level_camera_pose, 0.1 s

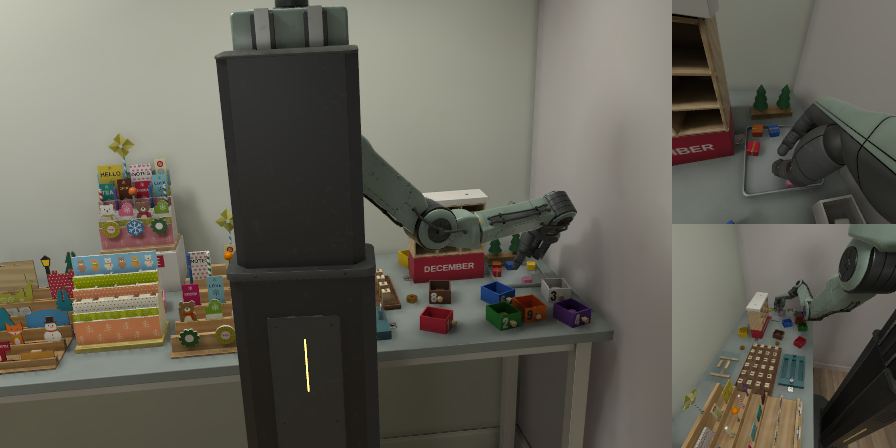R 464 715 1664, -37 91 19, 47 1 88, 0, tips 19 42 149, 21 71 150, 8 52 90, -13 48 80. Base. Camera 781, -2 33 94, 100 5 0
R616679666463591519547501588000t500500500i500500500m500500500r500500500 B500500500

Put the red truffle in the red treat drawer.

R613679675461591517540500592001i499500500
